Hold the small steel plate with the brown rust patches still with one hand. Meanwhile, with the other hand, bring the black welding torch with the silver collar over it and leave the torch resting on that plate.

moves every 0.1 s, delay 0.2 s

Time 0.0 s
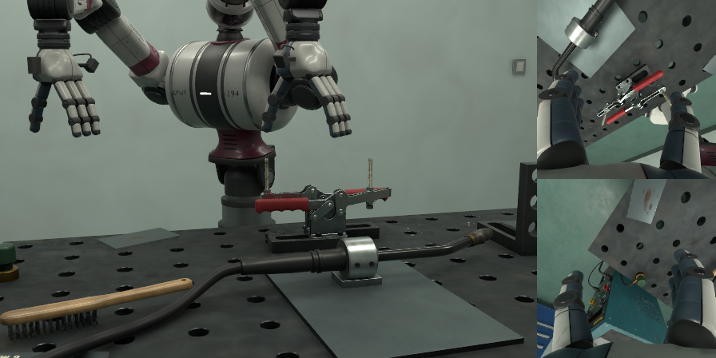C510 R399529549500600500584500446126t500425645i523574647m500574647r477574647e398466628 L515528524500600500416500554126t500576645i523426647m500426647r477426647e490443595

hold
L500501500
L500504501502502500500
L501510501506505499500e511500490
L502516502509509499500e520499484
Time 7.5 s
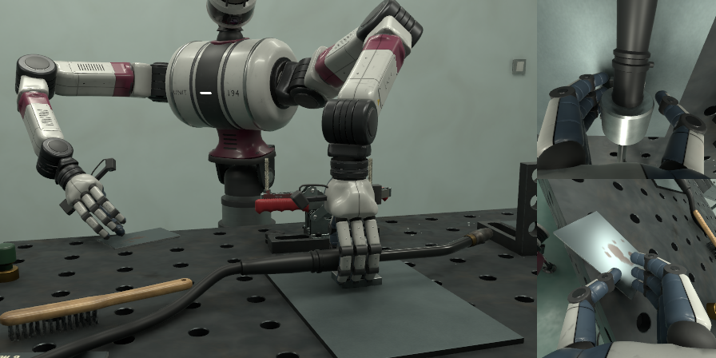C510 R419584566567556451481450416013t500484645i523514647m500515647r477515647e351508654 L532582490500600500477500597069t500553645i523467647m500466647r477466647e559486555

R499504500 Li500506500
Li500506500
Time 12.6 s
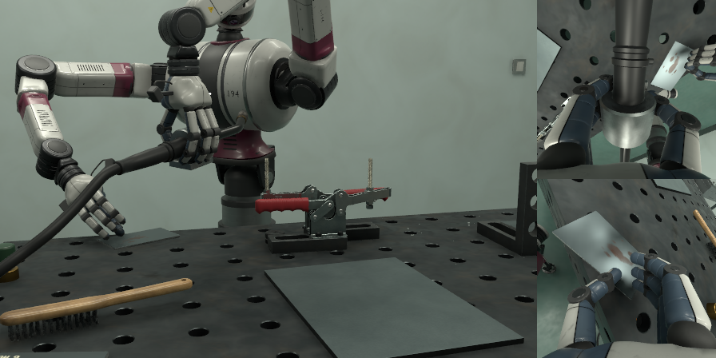C510 R419584565567556451480450416013t500484644i523514647m500515647r477515647e350508654 L460543543501600500418501557047t500536644i523490648m500471647r477473646e519445578

L472532531496499504500i500521490m500520494r500519495e466504508
L473533531496499504500e462505512
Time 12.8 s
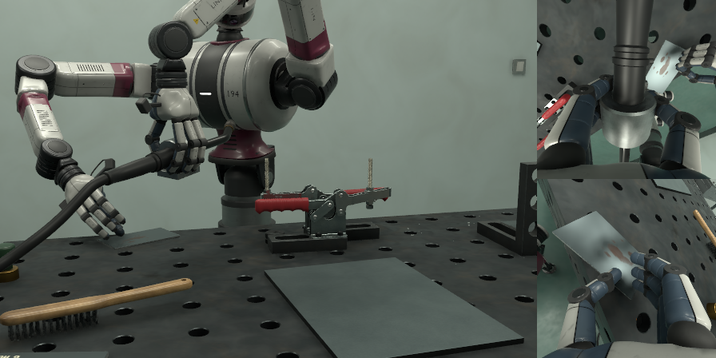C510 R419584565567556451480450416013t500484644i523514647m500515647r477515647e350508654 L453550549500600498417501556047t500536644i523490648m500471647r477473646e512444580

L475532529496499504500e461507514
L477528526497499504500e464508514
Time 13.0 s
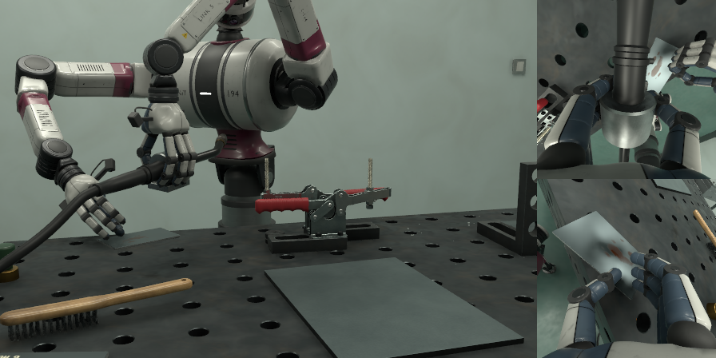C510 R419584565567556451480450416013t500484644i523514647m500515647r477515647e350508654 L447557556498600496417501556047t500536644i523490648m500471647r477473647e504445582

Rt500492503 L481522521498499503500e470508512
L487514516498499503500e478507510
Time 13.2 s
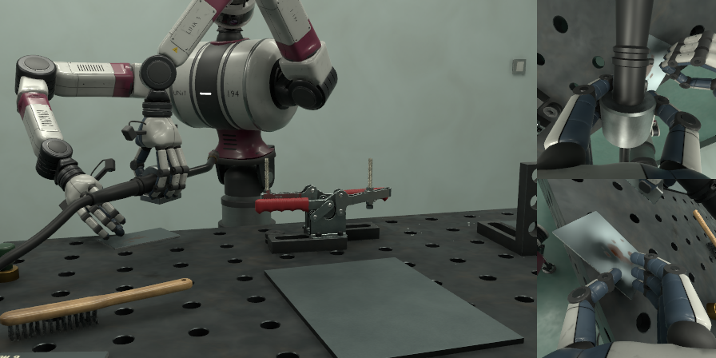C510 R419584565567556451480450416013t500484644i523514647m500515647r477515647e350508654 L442565561496600493417501556047t500536644i523490648m500471647r477473647e496447584

L492507510e487504508
Le495501504
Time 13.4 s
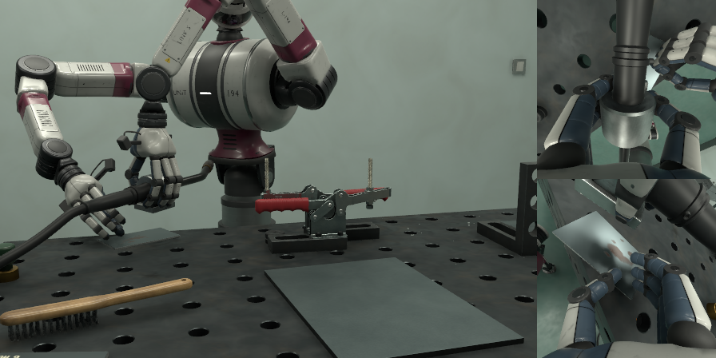C510 R419584565567556451480450416013t500484645i523514647m500515647r477515647e350508654 L438569565495600492417501556047t500536644i523490648m500471647r477473647e489449587

L500498501
hold
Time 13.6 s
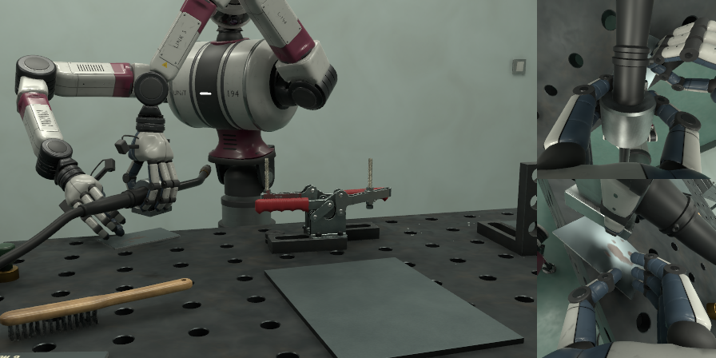C510 R418584565567556451480450416013t500484645i523514647m500515647r477515647e350508654 L437571567494599491417500556047t500536644i523490648m500471647r477473647e486450589

hold
hold
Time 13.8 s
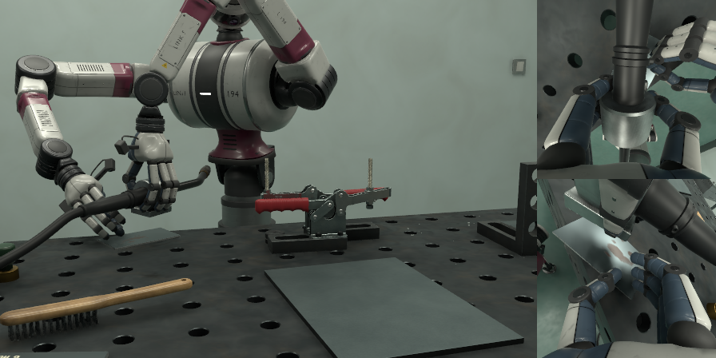C510 R418584565567556451480450416013t500484645i523514647m500515647r477515647e350508654 L437571567494599491417500556047t500536644i523490648m500471647r477473647e485450589

Rt500492502
hold
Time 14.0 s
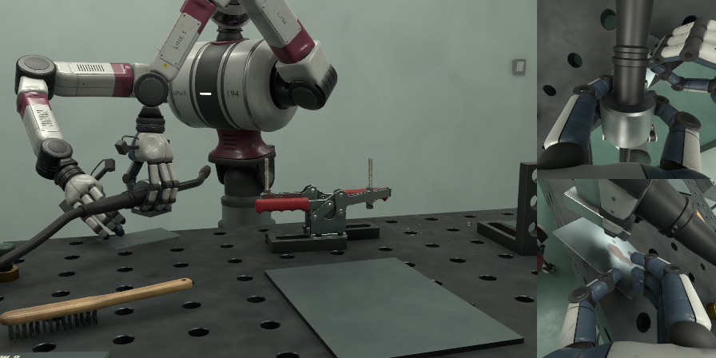C510 R418584565567556451480450416013t500484645i523514647m500515647r477515647e350508654 L437571567494599491417500556047t500536644i523490648m500471647r477473647e485450589

hold
hold
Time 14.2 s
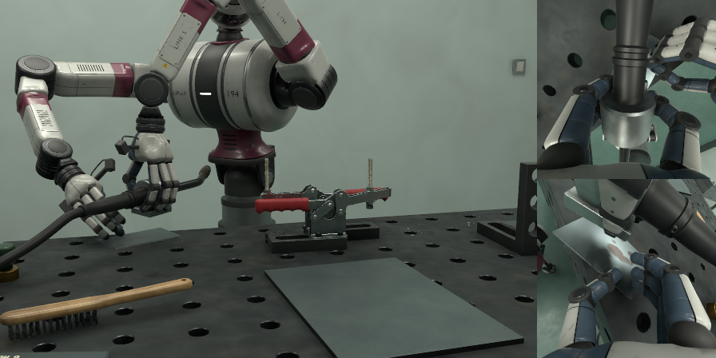C510 R419584565567556451480450416013t500484645i523514647m500515647r477515647e350508654 L437571567494599491417500556047t500536644i523490648m500471647r477473647e485450589

hold
hold
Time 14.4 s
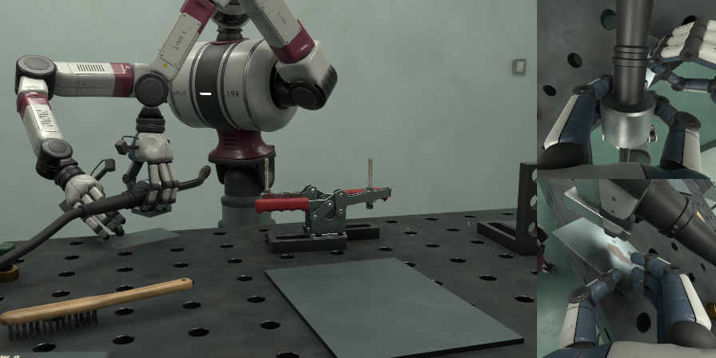C510 R419584565567556451480450416013t500484644i523514647m500515647r477515647e350508654 L437571567494599491417500556047t500536644i523490648m500471647r477473647e485450589

hold
hold
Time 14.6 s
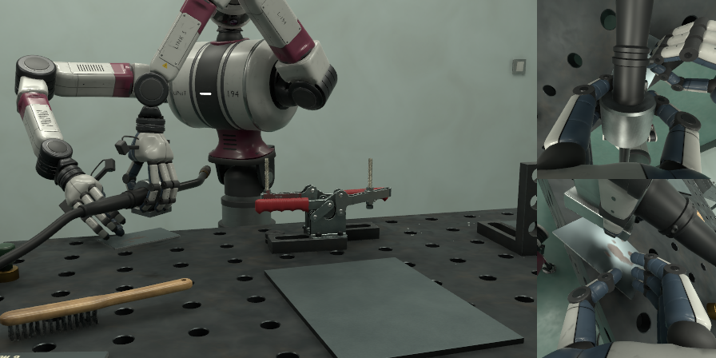C510 R419584565567556451480450416013t500484644i523514647m500515647r477515647e350508654 L437571567494599491417500556047t500536644i523490648m500471647r477473647e485450589

hold
hold
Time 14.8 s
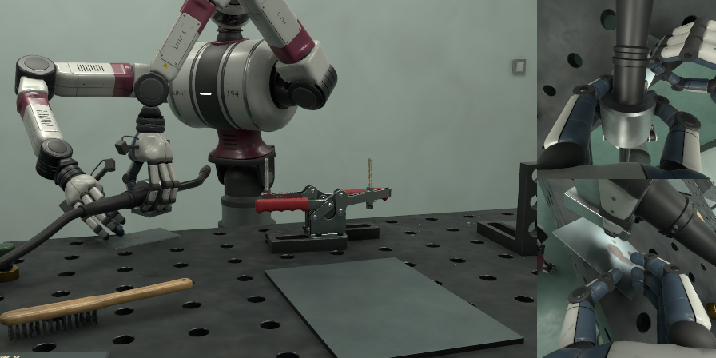C510 R419584565567556451480450416013t500484644i523514647m500515647r477515647e350508654 L437571567494599491417500556047t500536644i523490648m500471647r477473647e485450589

hold
hold
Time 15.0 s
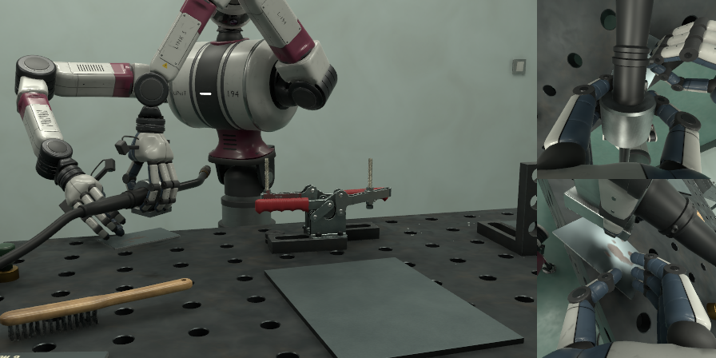C510 R419584565567556451480450416013t500484644i523514647m500515647r477515647e350508654 L437571567494599491417500556047t500536644i523490648m500471647r477473647e485450589

hold
hold
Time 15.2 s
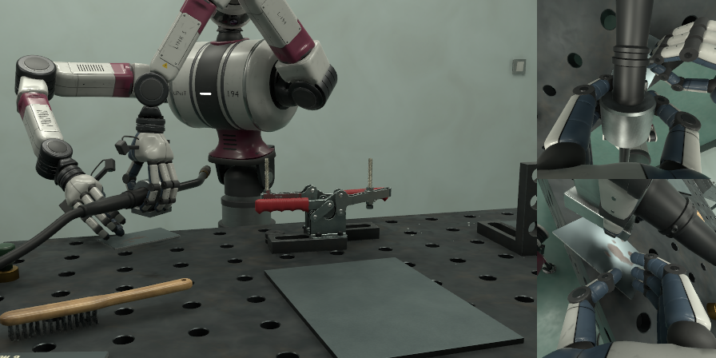C510 R419584565567556451480450416013t500484644i523514647m500515647r477515647e350508654 L437571567494599491417500556047t500536644i523490648m500471647r477473647e485450589

hold
hold
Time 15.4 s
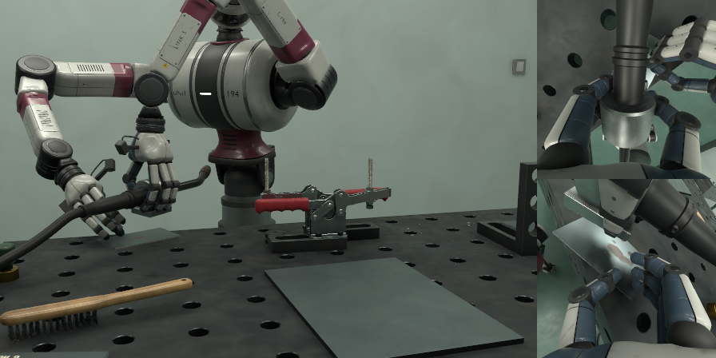C510 R419584565567556451480450416013t500484644i523514647m500515647r477515647e350508654 L437571567494599491417500556047t500536644i523490648m500471647r477473647e485450589

hold
hold
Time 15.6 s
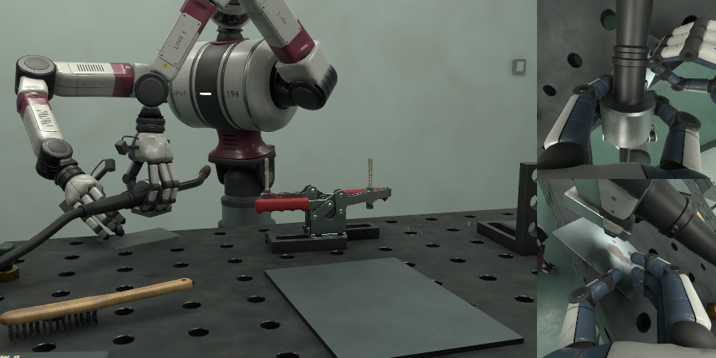C510 R419584565567556451480450416013t500484644i523514647m500515647r477515647e350508654 L437571567494599491417500556047t500536644i523490648m500471647r477473647e485450589

hold
hold
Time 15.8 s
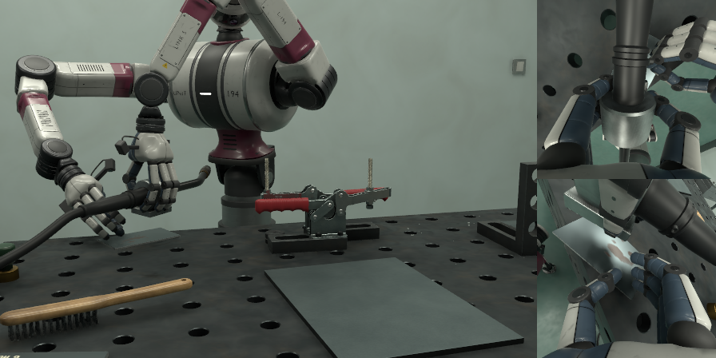C510 R419584565567556451480450416013t500484644i523514647m500515647r477515647e350508654 L437571567494599491417500556047t500536644i523490648m500471647r477473647e485450589

hold
Rt500491503
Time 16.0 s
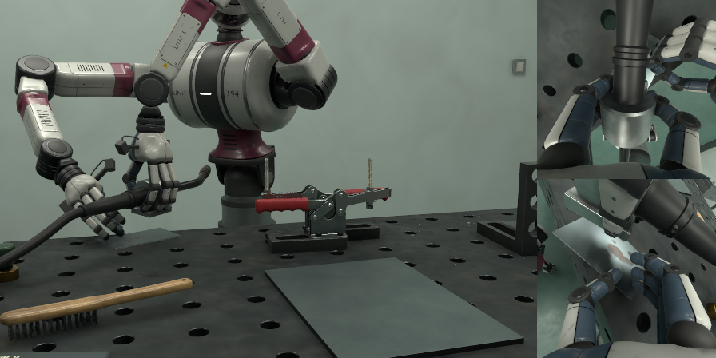C510 R419584565567556451480450416013t500484644i523514647m500515647r477515647e350508654 L437571567494599491417500556047t500536644i523490648m500471647r477473647e485450589

hold
hold
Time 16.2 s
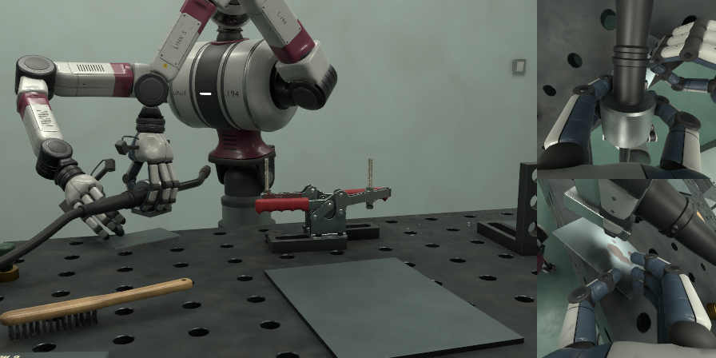C510 R419584565567556451480450416013t500484644i523514647m500515647r477515647e350508654 L437571567494599491417500556047t500536644i523490648m500471647r477473647e485450589

L501502500499500500500
L502507500499500499500
Rt500492503 L502514500498501499500
L502517500498501498500
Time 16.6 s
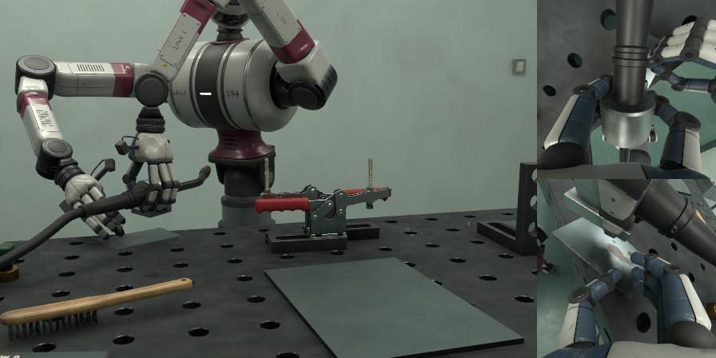C510 R419584565567556451480450416013t500484645i523514647m500515647r477515647e350508654 L437572567494599491417500556047t500536644i523490648m500471647r477473647e485450589

L502518499
L501515498499500499500
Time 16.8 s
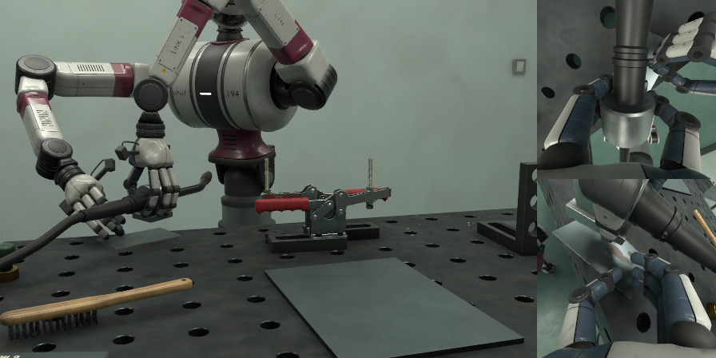C510 R419584565567556451480450416013t500484645i523514647m500515647r477515647e350508654 L437575567496599490418502557047t500536644i523490648m500471647r477473647e482452589

L500510497e492509498
L498505496r500520494e496508495
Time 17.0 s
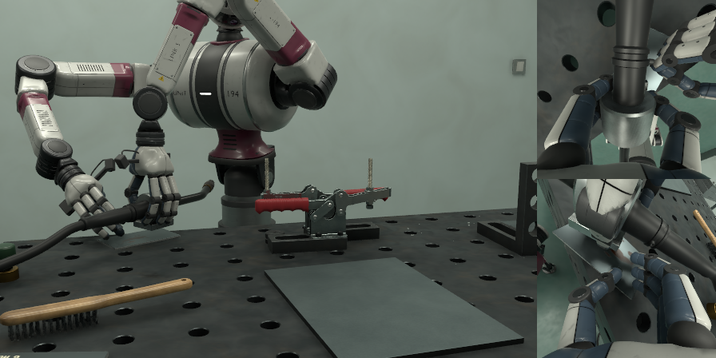C510 R418584565567556451480450416013t500484645i523514647m500515647r477515647e350508654 L437580567497599489418504558047t500536644i523490648m500471647r477473647e478454590

L499504497e498506495
L500504498e497507496
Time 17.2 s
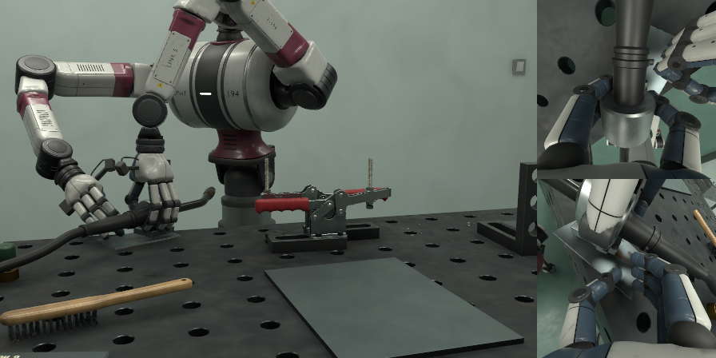C510 R418584565567556451480450416013t500484645i523514647m500515647r477515647e350508654 L437583566498599488419505558047t500536644i523490648m500471647r477473647e476456590

L500503499e498505497
Le500503497
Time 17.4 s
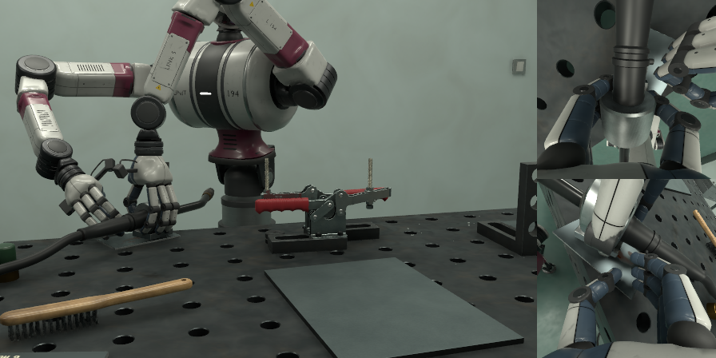C510 R418584565567556451480450416013t500484645i523514647m500515647r477515647e350508654 L437583565498599488419505558047t500536644i523490648m500471647r477473647e476457589

Rt500491502
hold
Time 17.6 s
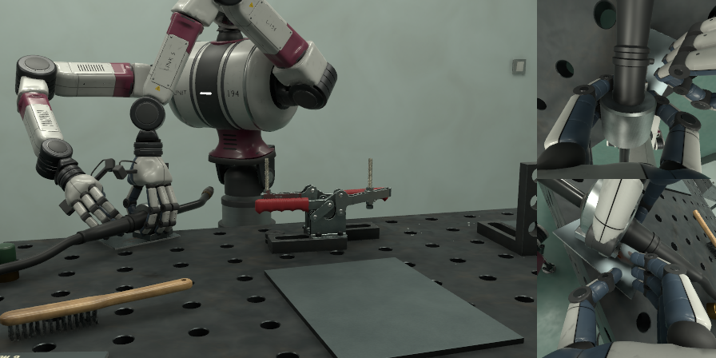C510 R418584565567556451480449416013t500484645i523514647m500515647r477515647e350508654 L437584565498599488419506558047t500536644i523490648m500472647r477473647e475458589

hold
hold
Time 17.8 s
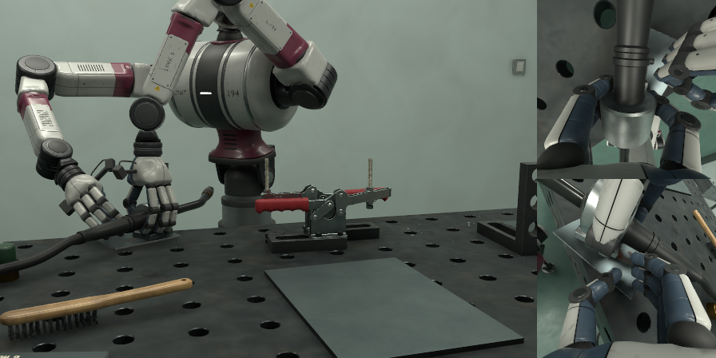C510 R418584565567556451480450416012t500484645i523514647m500515647r477515647e350508654 L437584565499599488419506558047t500536644i523490648m500472647r477473647e475458589

L500497500500500500500
hold
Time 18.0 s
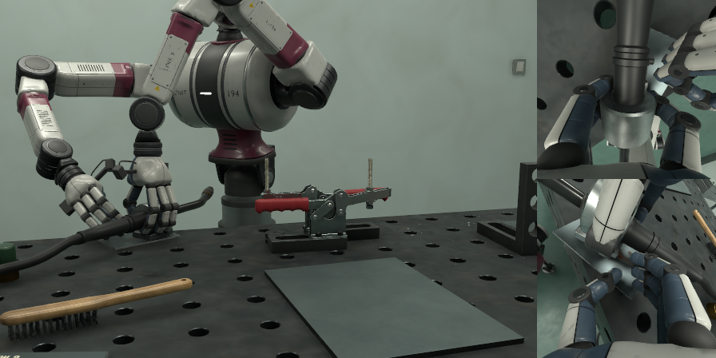C510 R419584565567556451480450416012t500484644i523514647m500515647r477515647e350508654 L437584565499599488419506558047t500536644i523490648m500472647r477473647e475458589

hold
hold
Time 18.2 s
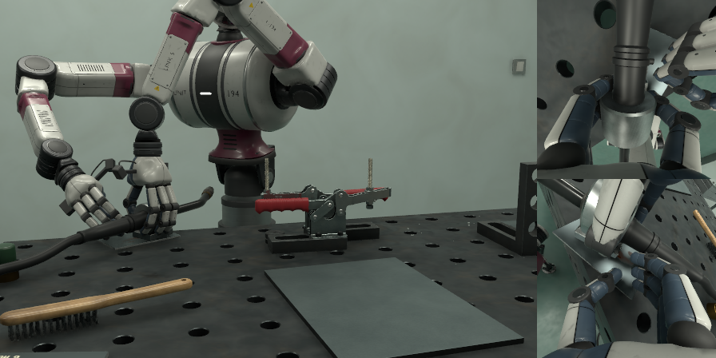C510 R419584565567556451480450416012t500484644i523514647m500515647r477515647e350508654 L437583565500599488419507558047t500536644i523490648m500471647r477473647e475458589

L500497500500500500500
hold
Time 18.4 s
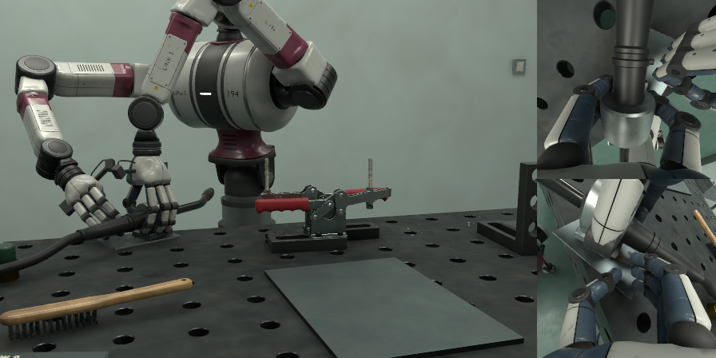C510 R419584565567556451480450416013t500484644i523514647m500515647r477515647e350508654 L437583565500599488419507558047t500536644i523490648m500471647r477473647e475458589

hold
hold
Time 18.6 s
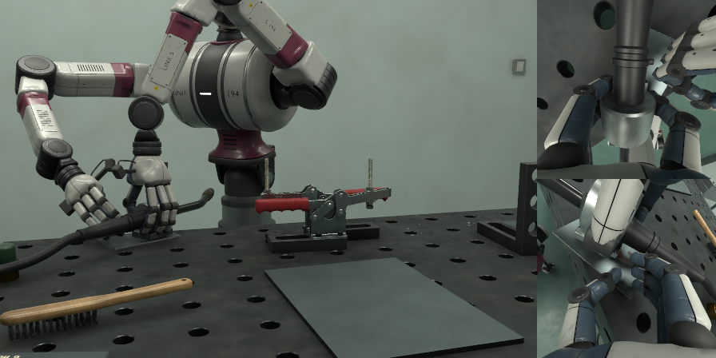C510 R419584565567556451480450416013t500484644i523514647m500515647r477515647e350508654 L437583565500599487419507559047t500536644i523490648m500471647r477473647e475458589

hold
L501500500t500484497i500511496m500510498r500510497
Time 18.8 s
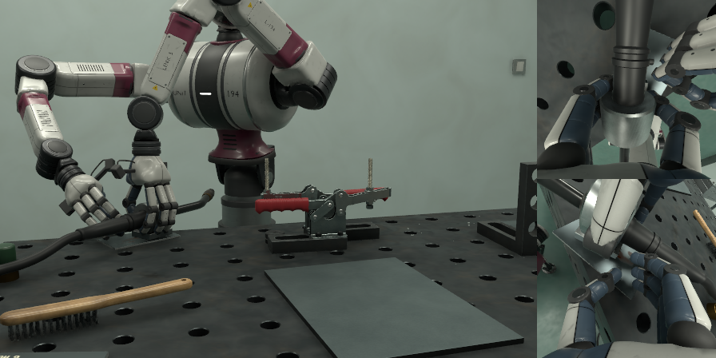C510 R419584565567556451480450416013t500484644i523514647m500515647r477515647e350508654 L436583565500599487419508559047t500536644i523490648m500471647r477473647e475458590

Lt500501500i500501500m500501500r500501500
Lt500501500i500499500m500498500r500499500
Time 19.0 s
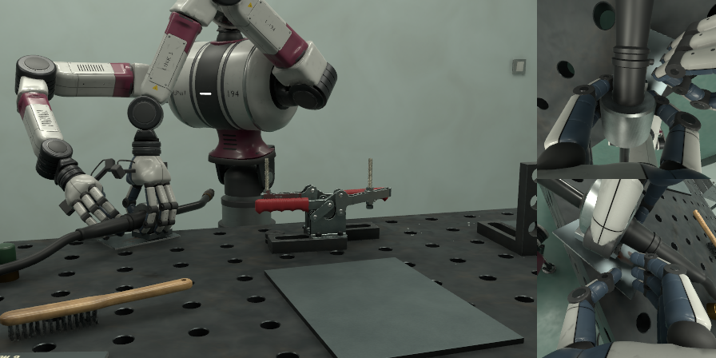C510 R419584565567556451480450416013t500484644i523514647m500515647r477515647e350508654 L436583565500599487419508559047t500536644i523490648m500471647r477473647e475458590

Lt500502500i500497500m500497500r500497500
Lt500502500i500496500m500496500r500496500
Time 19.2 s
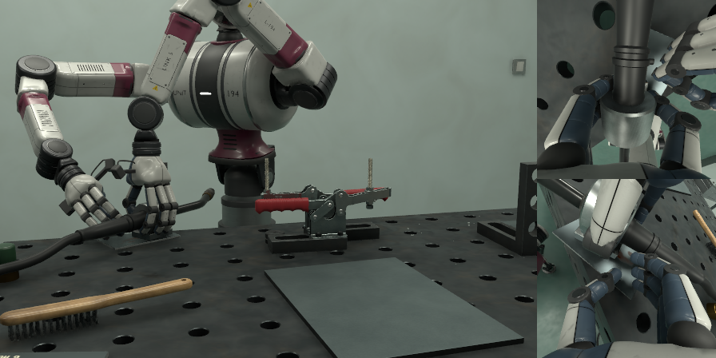C510 R419584565567556451480450416013t500484644i523514647m500515647r477515647e350508654 L436583565500599487419508559049t500537644i523490648m500471647r477472647e475458590

Lt500506500i500488499m500492500r500490500
Lt500517500i500476498m500485499r500484499
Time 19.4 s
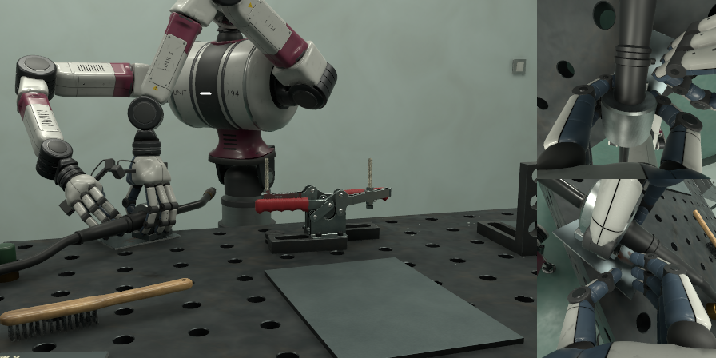C510 R419584565567556451480450416013t500484644i523514647m500515647r477515647e350508654 L436583565500599487419507559053t500540644i523488648m500469647r477471647e475458590

Lt500522500i500463497m500484499r500483499
Lt500514500i500463496
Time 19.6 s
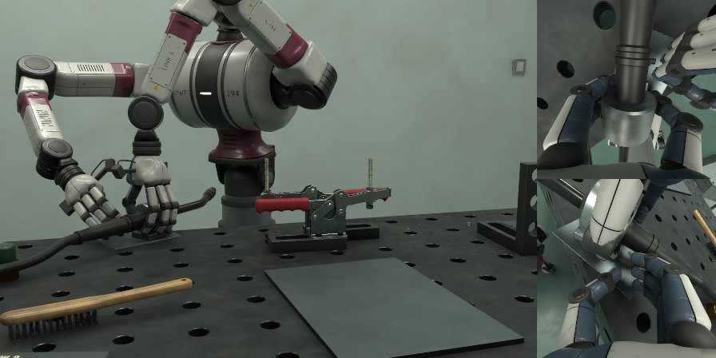C510 R419584565567556451480449416013t500484644i523514647m500515647r477515647e350508654 L436583565500599487419507558055t500541644i523487648m500468647r477469647e475458589

Lt500504500i500477498
Lt500495500i500493500
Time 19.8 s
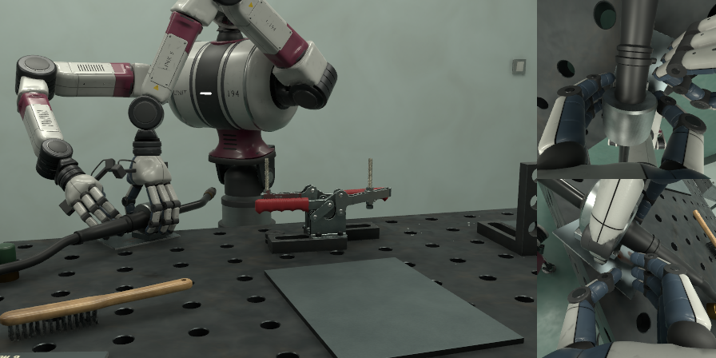C510 R419584565567556451480449416013t500484644i523514647m500515647r477515647e350508654 L437583565500599488419507558077t500552644i523469647m500457647r477458647e475458589

Rt500492503 Lt500493500i500502501
Li500504501
